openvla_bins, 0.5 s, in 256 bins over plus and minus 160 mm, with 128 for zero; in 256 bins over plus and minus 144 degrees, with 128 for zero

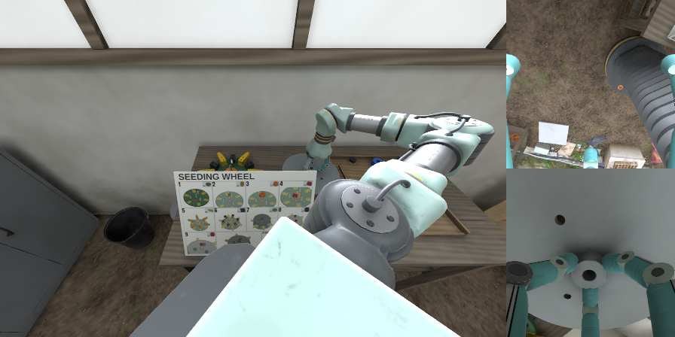R 254 -2 728, 0 69 72, 19 71 -68, 29, tips 0 -23 146, 18 11 146, -20 11 146. L -485 110 224, 0 69 72, 64 -55 53, 142, tips 0 82 147, 71 -41 147, -71 -41 147. Base. Head -50 46. Camera 1447, 0 -69 -72

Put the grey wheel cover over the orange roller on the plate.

45 116 129 128 125 124 25 128 128 128 128 128 128 128 128 128 128 128 128 128 128 128 255 128 128 128 128 128 128 128 128 128 128 128 128 128 128
